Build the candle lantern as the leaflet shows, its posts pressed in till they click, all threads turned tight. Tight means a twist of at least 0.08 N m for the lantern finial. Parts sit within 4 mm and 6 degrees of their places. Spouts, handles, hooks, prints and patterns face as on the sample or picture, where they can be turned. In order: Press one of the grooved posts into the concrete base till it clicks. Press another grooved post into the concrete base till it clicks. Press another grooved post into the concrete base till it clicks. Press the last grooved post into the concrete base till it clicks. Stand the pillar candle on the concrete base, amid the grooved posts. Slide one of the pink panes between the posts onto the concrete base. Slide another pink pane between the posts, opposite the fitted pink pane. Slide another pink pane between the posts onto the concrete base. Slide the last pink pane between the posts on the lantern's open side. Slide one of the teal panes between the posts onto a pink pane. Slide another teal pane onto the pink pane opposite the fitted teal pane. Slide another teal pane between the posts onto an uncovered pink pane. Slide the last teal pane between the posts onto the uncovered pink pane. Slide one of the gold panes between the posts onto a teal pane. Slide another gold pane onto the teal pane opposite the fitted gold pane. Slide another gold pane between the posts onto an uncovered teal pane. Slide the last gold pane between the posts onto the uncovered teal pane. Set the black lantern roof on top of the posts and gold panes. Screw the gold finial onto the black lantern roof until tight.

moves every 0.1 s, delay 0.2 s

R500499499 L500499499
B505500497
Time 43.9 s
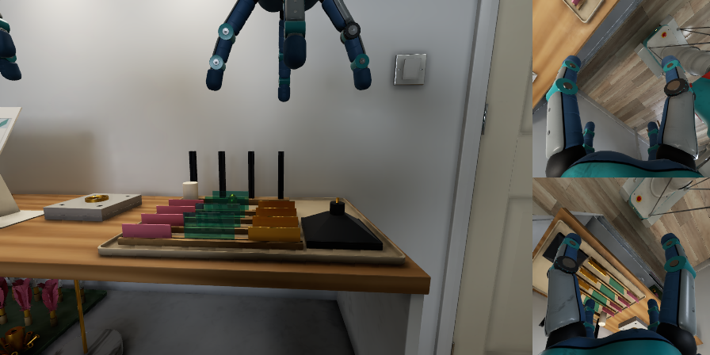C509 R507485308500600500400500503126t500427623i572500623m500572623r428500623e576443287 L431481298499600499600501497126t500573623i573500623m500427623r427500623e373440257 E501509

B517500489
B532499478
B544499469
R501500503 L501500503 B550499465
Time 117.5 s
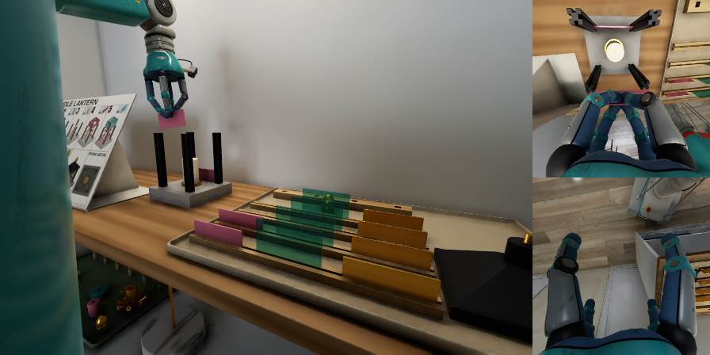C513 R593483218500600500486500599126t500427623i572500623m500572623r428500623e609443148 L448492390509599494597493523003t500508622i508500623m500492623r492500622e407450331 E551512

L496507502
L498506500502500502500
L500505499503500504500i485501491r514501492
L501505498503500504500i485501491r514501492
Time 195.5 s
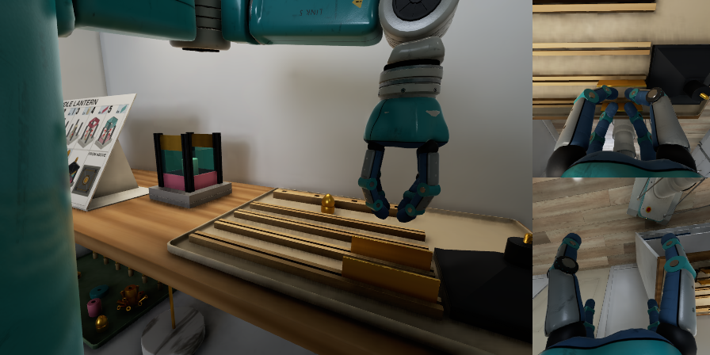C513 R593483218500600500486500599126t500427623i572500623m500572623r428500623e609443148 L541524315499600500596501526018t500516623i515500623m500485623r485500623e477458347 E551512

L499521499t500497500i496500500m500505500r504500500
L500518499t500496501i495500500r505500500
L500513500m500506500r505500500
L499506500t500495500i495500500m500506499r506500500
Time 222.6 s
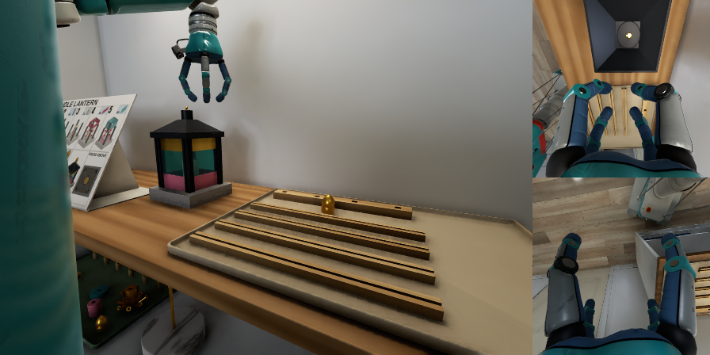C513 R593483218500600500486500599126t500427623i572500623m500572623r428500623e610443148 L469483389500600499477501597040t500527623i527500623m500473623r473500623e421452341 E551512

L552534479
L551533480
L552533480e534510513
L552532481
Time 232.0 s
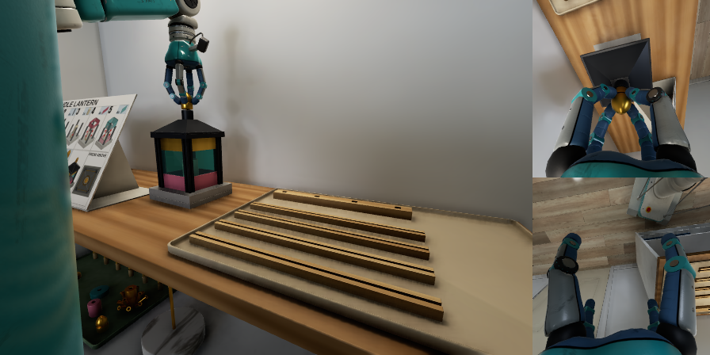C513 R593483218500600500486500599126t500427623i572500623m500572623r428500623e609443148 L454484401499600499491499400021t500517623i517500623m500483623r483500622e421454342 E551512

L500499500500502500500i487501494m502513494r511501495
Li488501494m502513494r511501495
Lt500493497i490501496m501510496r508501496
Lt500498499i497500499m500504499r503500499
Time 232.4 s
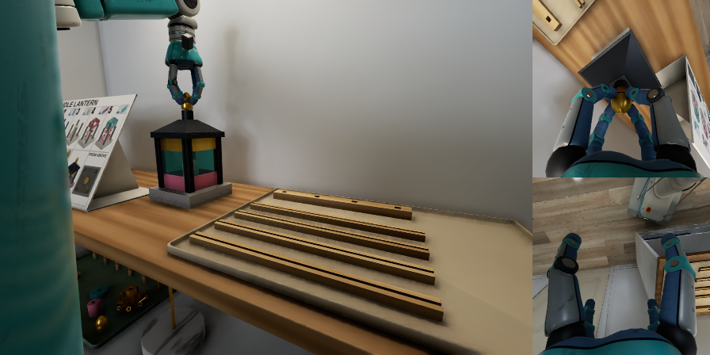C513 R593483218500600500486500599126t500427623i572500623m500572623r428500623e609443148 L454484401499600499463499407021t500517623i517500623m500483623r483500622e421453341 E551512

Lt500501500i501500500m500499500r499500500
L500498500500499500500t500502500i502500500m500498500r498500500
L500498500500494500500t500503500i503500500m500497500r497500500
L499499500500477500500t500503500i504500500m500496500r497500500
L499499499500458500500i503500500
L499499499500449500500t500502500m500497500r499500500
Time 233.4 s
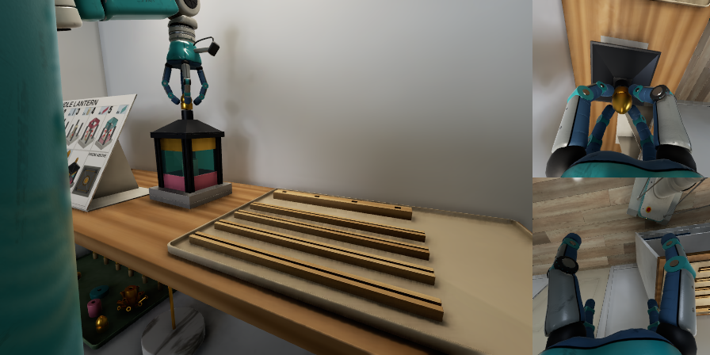C513 R593483218500600500486500599126t500427623i572500623m500572623r428500623e609443148 L454484401499600499546500411032t500523623i523500623m500477624r478500623e421453341 E551512

L499499500500445500500r499500500
L499499500500445500500
L499499499500446500500i501500500
L499499499500446501500
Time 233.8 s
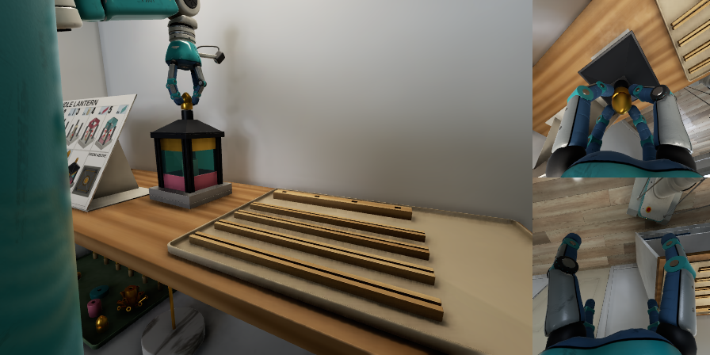C513 R593483218500600500486500599126t500427623i572500623m500572623r428500623e609443148 L454484401500600499597500474033t500523623i523500623m500477624r477500623e421453341 E551512

L500498500500446500500
L500498500500446500500
L499499499500445500500e499498499
L499499499500445500500
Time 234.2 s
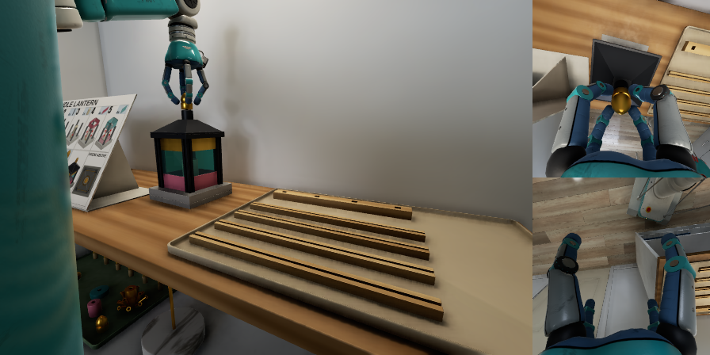C513 R593483218500600500486500599126t500427623i572500623m500572623r428500623e609443148 L454483401500600499585501553033t500523623i523500623m500477624r477500623e421454341 E551512

L500498499500446500500
L500499500500445500500
L500499500500446500500
L499499500500446500500
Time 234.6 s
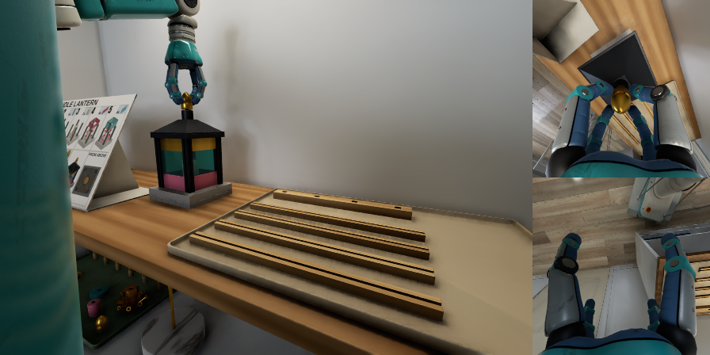C513 R593483218500600500486500599126t500427623i572500623m500572623r428500623e609443148 L454483401500600499518501598033t500523623i523500623m500477624r477500623e421453341 E551512

L499499499500445500500
L499499499500445500500
L500498499500446500500
L500498500500446500500e501497500
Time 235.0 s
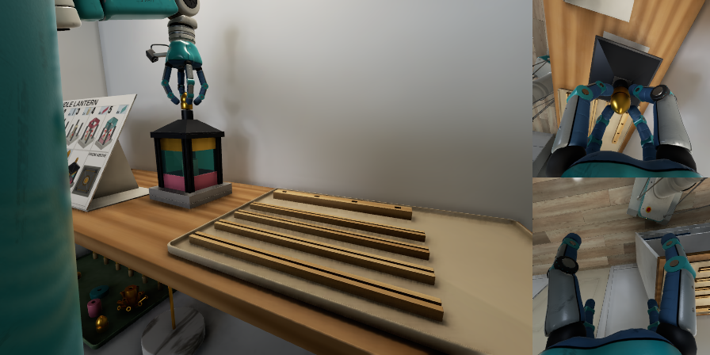C513 R593483218500600500486500599126t500427623i572500623m500572623r428500623e609443148 L454484401500600500440500580033t500523623i523500623m500477624r477500623e421453341 E551512

L500499500499445500500
L499499499500445500500
L499499499500446500500t500495499i496500500m500505499r503500500
L499498500500446500500t500494499i495500500m500506499r504500500
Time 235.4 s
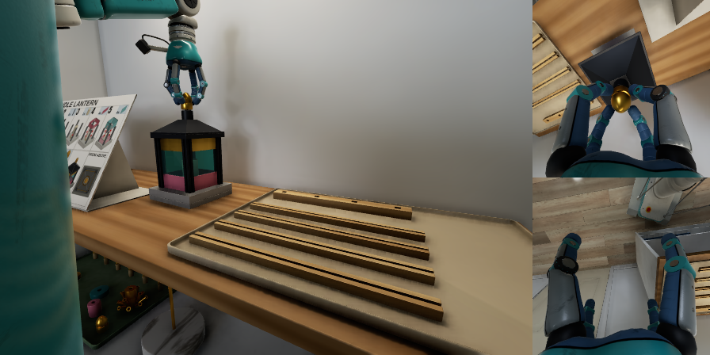C513 R593484218500600500486500599126t500427623i572500623m500572623r428500623e609443148 L454484401500600499400500509033t500523623i523500623m500477624r477500623e421453341 E551512

L499499500500449500500t500495500m500506500r504500500
L500499500500468500500t500501500i495500500m500505500r504500500
L500499499500489500500t500501500i497500500m500502500r504500500
Li500500499m500500499r504500501
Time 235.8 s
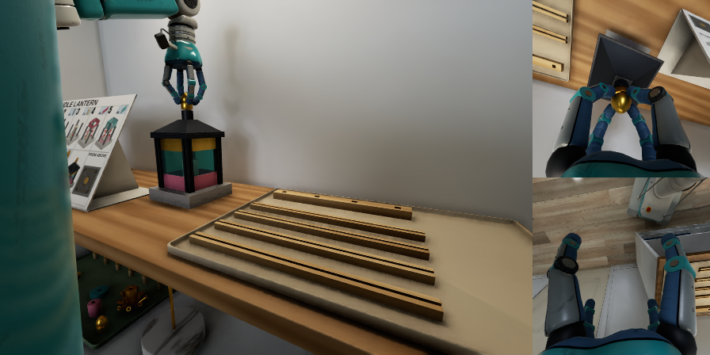C513 R593484218500600500486500599126t500427623i572500623m500572623r428500623e609443148 L454484401499600500421499438024t500519623i520500623m500481623r480500623e421453341 E551512

L499500500500504500500t500498499i497500499m500503499r502500499
L499500500500523500500t500494498i492500497m500508497r507500497
L499499499500544500500t500492497i489500496m500511496r509500495
L499499499500553500500
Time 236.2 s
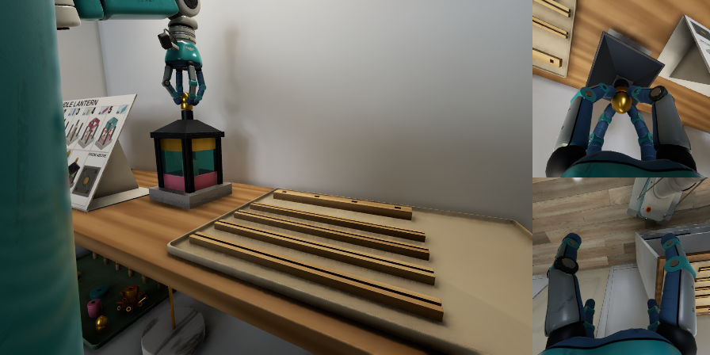C513 R593484218500600500486500599126t500427623i572500623m500572623r428500623e609443148 L454484401499600500419499441024t500520623i519500623m500482623r482500623e421453341 E551512

L499499500500554500500
L499499500500554500500m500510495
L499499500500554500500i489500495
L499499500500555500500m500511495
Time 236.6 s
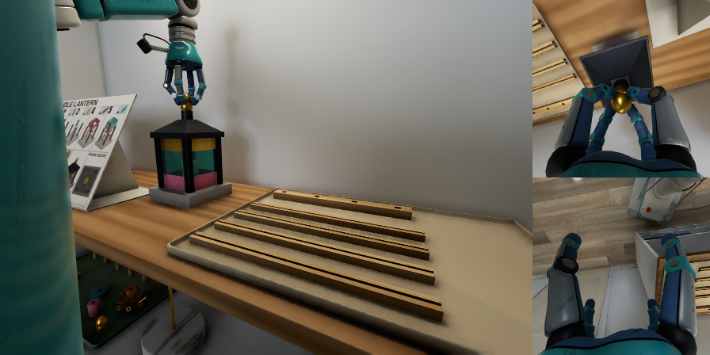C513 R593484218500600500486500599126t500427623i572500623m500572623r428500623e609443148 L454484401499600500401499515021t500519623i518500623m500484623r483500623e421453341 E551512

L500499500500555500500e500496498
L500499500500555500500t500493497r509500496
L500498500500555500500t500492496i487500494m500512494r510500495
L499499500500555500500m500513494
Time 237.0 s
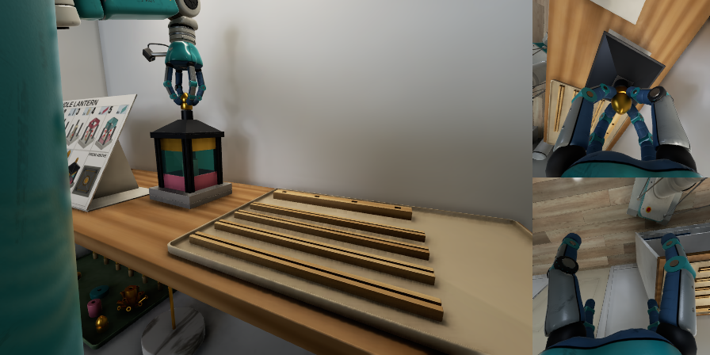C513 R593483218500600500486500599126t500427623i572500623m500572623r428500623e609443148 L454484401499600499444500583021t500519623i518500623m500484623r483500623e421453341 E551512

L500499500500555499500i486500493r511500495
L500499500500555499500m500514493
L500499500500555500500
L500499500501555500500
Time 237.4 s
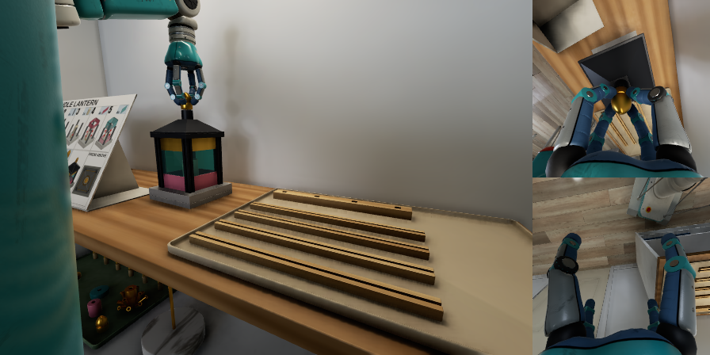C513 R593483218500600500486500599126t500427623i572500623m500572623r428500623e609443148 L454484401499600499523501597021t500518622i518500623m500484623r483500622e421453341 E551512

L501499500500555500500
L501499500500555500500
L501499500500555499500
L501499500500555499500
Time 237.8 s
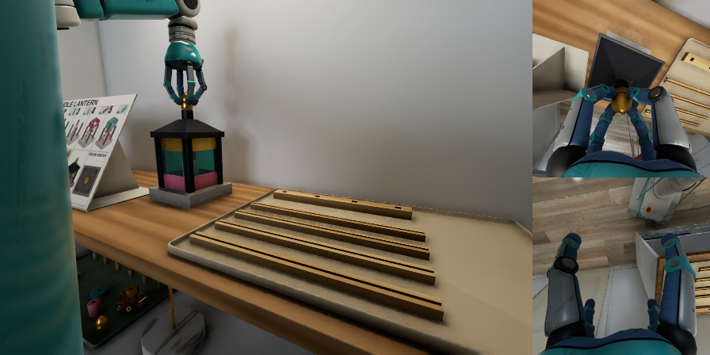C513 R593483218500600500486500599126t500427623i572500623m500572623r428500623e610443148 L454484401499600499587501548021t500518622i518500623m500484623r483500622e421453341 E551512

L501499500500555500500
L501499500500555500500
L501499500500555500500
L501499500500554499500
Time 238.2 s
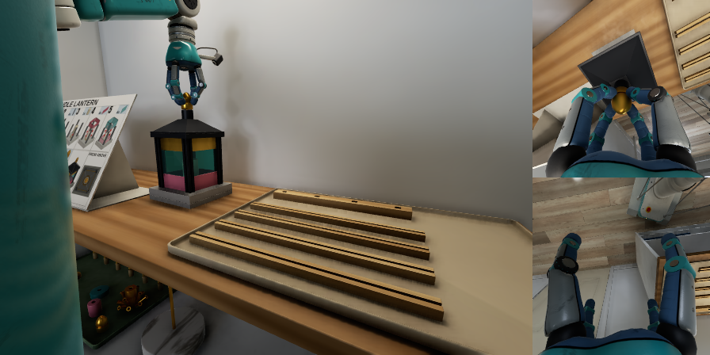C513 R593483218500600500486500599126t500427623i572500623m500572623r428500623e609443148 L454484401499600500595501468021t500518622i517500623m500484623r483500622e421453341 E551512

L501499499500554499500
L501499499500555500500
L500498500500555500500
L500498500500555500500
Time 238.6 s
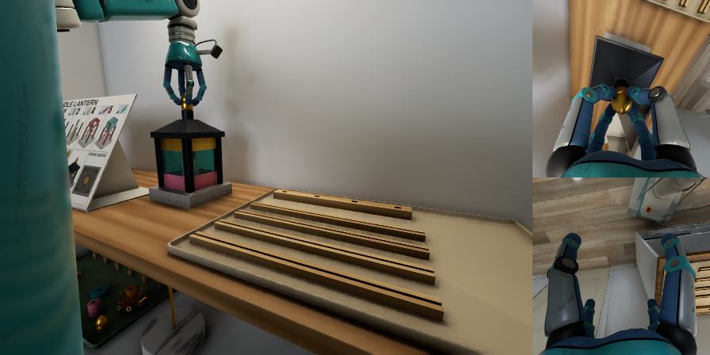C513 R593483218500600500486500599126t500427623i572500623m500572623r428500623e609443148 L454484401499600500541500409021t500518622i517500623m500484623r483500622e421454341 E551512

L500498499500551500500e500497499
L499498499500532500500r510500496
hold
hold
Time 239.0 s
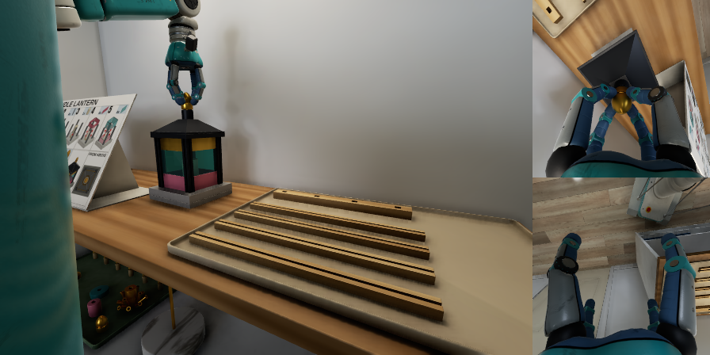C513 R593483218500600500486500599126t500427623i572500623m500572623r428500623e609443148 L454484401499600500467499406021t500519622i517500623m500484623r483500622e421453341 E551512

hold
Lt500496498i493500497m500507497r505500498
Lt500501500i499500500m500501500r501500500
L500497499500499500500t500501500i501500500m500499500r498500500
L500497500500495500500t500503500i503500500m500497500r497500500
L500498500500477500500r497500500
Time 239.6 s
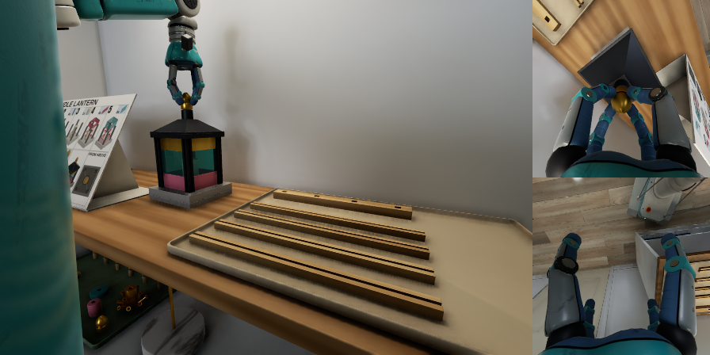C513 R593483218500600500486500599126t500427623i572500623m500572623r428500623e609443148 L454484401499600500463499407023t500520623i519500623m500483623r482500623e421453341 E551512

L500498499500458500500m500498500
L499499499500449500500t500501500
L499499500500446500500i502500500m500496500r498500500
L499499500500445500500
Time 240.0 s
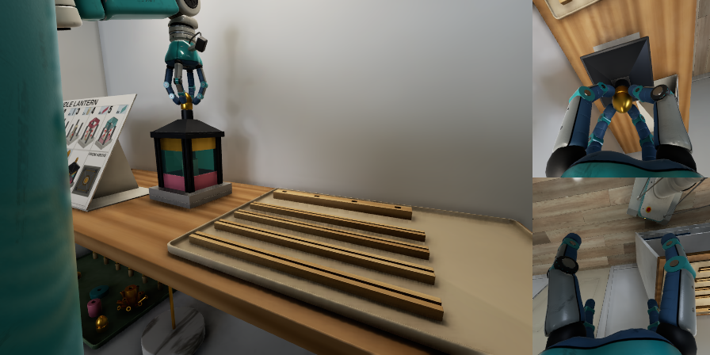C513 R593483218500600500486500599126t500427623i572500623m500572623r428500623e609443148 L454483401499600500506500400028t500522623i521500623m500481623r479500623e421453341 E551512

L500499499500445500500r498500500
L499499499500446500500i501500500
L499499499500446500500
L499499500500446500500
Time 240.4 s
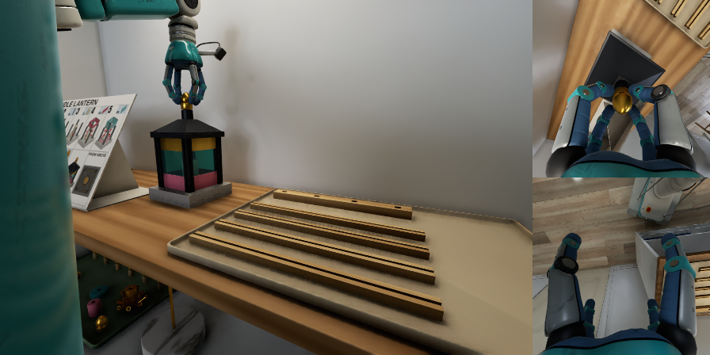C513 R593483218500600500486500599126t500427623i572500623m500572623r428500623e609443148 L454484401499600499578500437032t500523623i522500623m500477623r478500623e421453341 E551512

L500498500501445500500
L500498500501445500500
L499499499500445500500
L499499499500445500500e500497500
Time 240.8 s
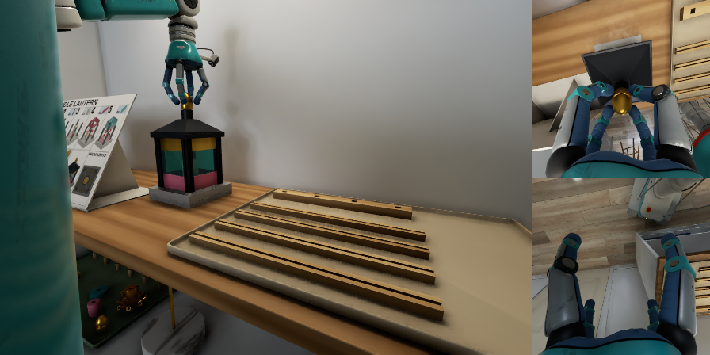C513 R593483218500600500486500599126t500427623i572500623m500572623r428500623e609443148 L454484401499600500599501514032t500523623i523500623m500477623r477500623e421453341 E551512

L499499500500446500500
L500498499500446500500
L500499499500445500500
L500499500500445500500
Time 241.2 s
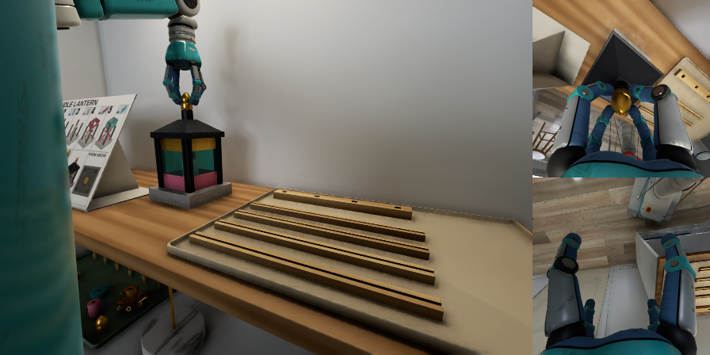C513 R593483218500600500486500599126t500427623i572500623m500572623r428500623e609443148 L454484401499600500556501583032t500523623i523500623m500477623r477500623e421453341 E551512

L499499500500445500500
L499499499500446500500
L499498499500446500500
L499498500500446500500
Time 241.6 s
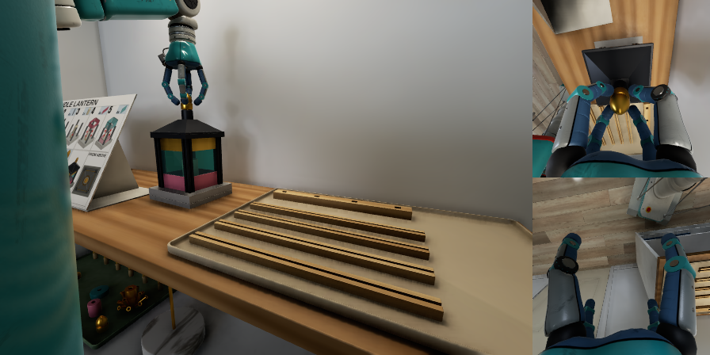C513 R593483218500600500486500599126t500427623i572500623m500572623r428500623e609443148 L454484401499600500477500597032t500523623i523500623m500477623r477500623e421453341 E551512

L500499500500445500500
L500499499500445500500
L500499499500446500500
L499498500500446500500e500496498
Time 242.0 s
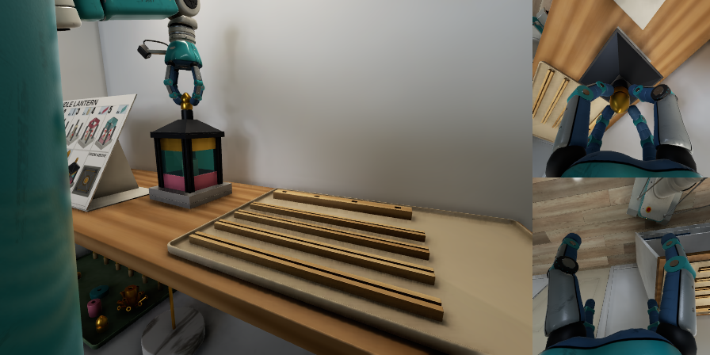C513 R593483218500600500486500599126t500427623i572500623m500572623r428500623e609443148 L454484401499600500413499549032t500523623i523500623m500477623r477500623e421453341 E551512

L499499500500445500500t500497500i496500500m500504500r504500500
L499498499500445500500t500496500i495500500m500505500r505500500
L499499499500449500500t500496500r505500500
L500500500500469500500t500496500i495500500m500505500r505500500
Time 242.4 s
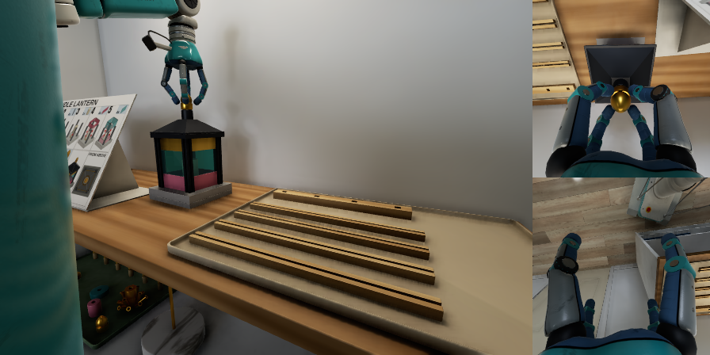C513 R593483218500600500486500599126t500427623i572500623m500572623r428500623e609443148 L454484401499600500405499469030t500522623i521500623m500478623r478500623e421452341 E551512

L500500500500489500500t500499500i500500499m500505500r505500500
L500500500t500501500m500501500r503500500
L499501500500504500500t500496498i494500497m500505497r505500497
L500500500500523500500t500492497i488500496m500509495r509500495
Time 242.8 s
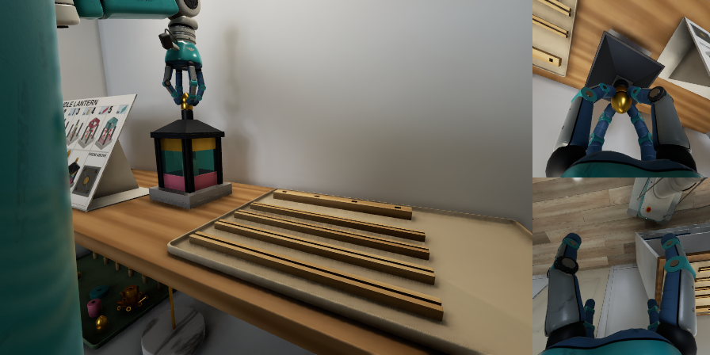C513 R593483218500600500486500599126t500427623i572500623m500572623r428500623e609443148 L454484401499600500424499435023t500519623i520500623m500482624r482500624e421452341 E551512

L500500500500544499500t500490496i484500494m500513494r513500493
L499500500500553499500t500492496i488500495m500510495r510500495
L499499500500554500500t500493497i489500496m500508496r509500496
L499499500500554500500i488500495m500510495r510500495
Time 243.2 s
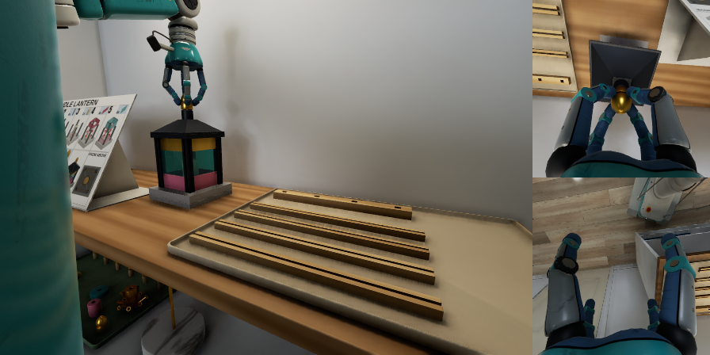C513 R593483218500600500486500599126t500427623i572500623m500572623r428500623e609443148 L454484401500600500403500475021t500518623i518500623m500484623r484500623e421453341 E551512

L499500500500555500500t500492497r511500495
L499500499501555500500
L499499500501555500500t500492496i487501494m500511495
L499499500500554500500t500491496i486501494m501512495r512501495
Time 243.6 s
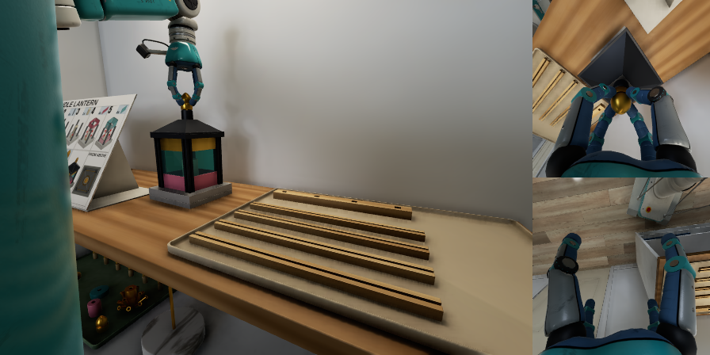C513 R593483218500600500486500599126t500427623i572500623m500572623r428500623e609443148 L454484401499600499416500554021t500518623i518500623m500483622r484500623e421453341 E551512

L499500500500554500500t500493496i488501495m501510495r510501495
L499500500500555500500t500494497i490501496m501508496r508501496
L499500500500555500500i490501496m501509496r509501496
L499499500500555500500t500493497i488501495m501510495r510501495
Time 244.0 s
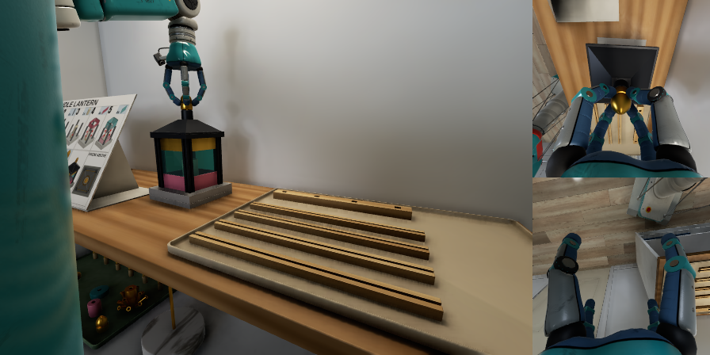C513 R593483218500600500486500599126t500427623i572500623m500572623r428500623e609443148 L454484401499600500482500598021t500518623i518500623m500483623r484500623e421453341 E551512

L500499501500555500500t500492497i487501495m501511495r512501495
L500500501500555499500t500491496i486501494m501512494r512501494e500497499
L500500500500554499500i486501494m501512494r512501494
L500500501500554499500i487501494m501512494r512501494
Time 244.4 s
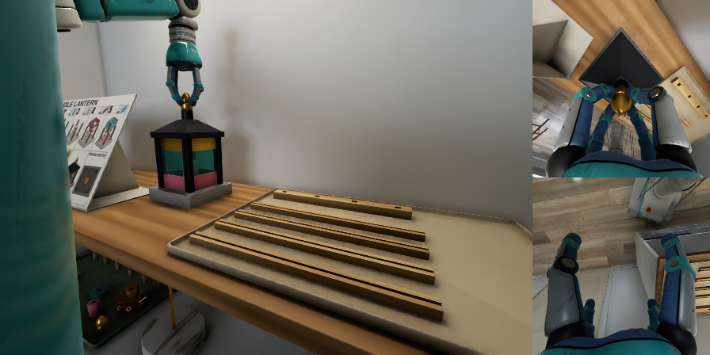C513 R593483218500600500486500599126t500427623i572500623m500572623r428500623e609443148 L454484401499600499561501579021t500518623i518500623m500483623r484500623e421454342 E551512

L500500501500555500500i487501494m501512494r512501494
L501500501500555500500
L501499501500555500500
L501499500500555499500
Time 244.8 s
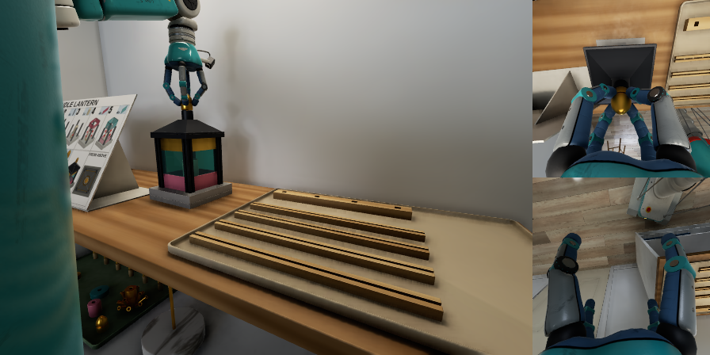C513 R593483218500600500486500599126t500427623i572500623m500572623r428500623e609443148 L454484401499600499600501509021t500518623i518500623m500483622r484500623e421453341 E551512

L501500500500555499500
L501500500500555500500
L501500500500555500500
L501499500500555500500
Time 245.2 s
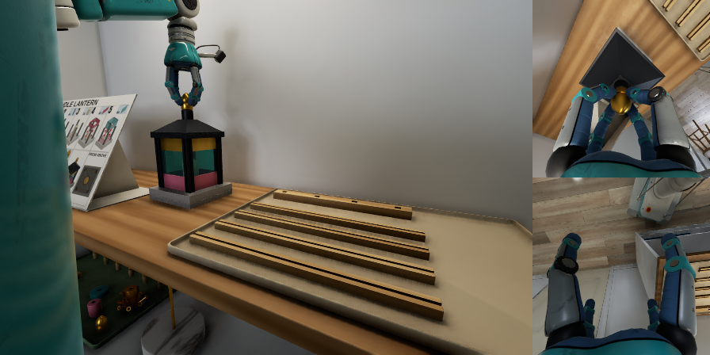C513 R593483218500600500486500599126t500427623i572500623m500572623r428500623e610443148 L454484401499600500574500433021t500518623i518500623m500483622r484500623e420453341 E551512

L501499500500554500500
L501500500500555500500
L501499499499551500500
L501499499499532500500
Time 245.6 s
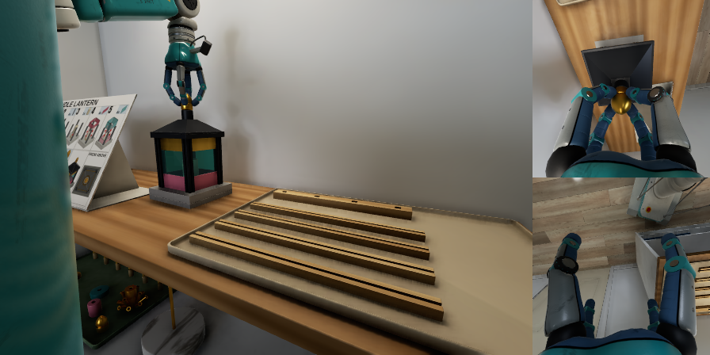C513 R593483218500600500486500599126t500427623i572500623m500572623r428500623e609443148 L454484401499600500501500400021t500518623i518500623m500483622r484500623e420454341 E551512

L500499500500511500500t500493497i489501496m501510496r510501496
Li490501496m501508497r509501496
Lt500494497i491501496m501507497r508501496
L500500500500500500500i490501496m501507497r508501496
